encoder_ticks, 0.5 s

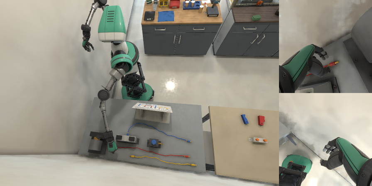R joints -7 136 49 133 125 -69 79, 292 -100 412, -25 14 -96, 95 -15 -27, 29, tips 15 25 124, 21 69 126, 4 69 125, -12 70 122, -28 72 109. L joints 81 39 121 49 -94 -33 -12, 293 811 54, -2 -7 -100, -17 -98 7, 30, tips 15 -25 124, 24 -69 125, 7 -69 125, -10 -40 66, -21 -39 60. Torso joints 366. Base. Camera -81 954 1355, 1 -43 -90, -97 22 -11
1971,3600,2601,3559,3473,1264,2942,29,15,25,124,21,69,126,4,69,125,-12,70,122,-28,72,109,2965,2488,3429,2604,984,1668,1911,30,15,-25,124,24,-69,125,7,-69,125,-10,-40,66,-21,-39,60,366,0,0,2048

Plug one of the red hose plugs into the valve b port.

1971,3600,2601,3559,3473,1264,2942,29,15,25,124,21,69,126,4,69,125,-12,71,122,-28,72,109,2864,2515,3468,2509,999,1683,1964,30,15,-25,124,24,-70,125,7,-69,125,-10,-40,66,-21,-39,59,366,0,0,2048
